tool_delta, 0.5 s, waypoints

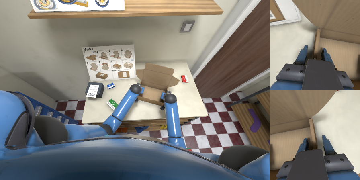R 263 783 392, 17 83 53, 95 0 -30, 50. L 45 788 463, 17 83 53, 95 0 -30, 50. Base. Head 8 60. Camera 825, 1 87 49, 100 -1 0

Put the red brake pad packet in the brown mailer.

R554560451505500494522 L517500475 B500500500 E500500
